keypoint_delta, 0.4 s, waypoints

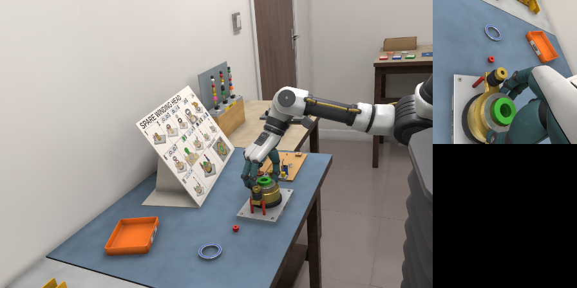R 69 493 916, 0 100 0, -86 0 -51, 56, tips 16 12 124, 24 83 126, 6 82 125, -10 41 58, -21 41 52. Base. Camera 567, -5 37 93, 99 13 0

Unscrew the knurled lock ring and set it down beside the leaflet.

R501500500522500467477500532t499494500i500506500m500506500r500498503l500499505 B500500500
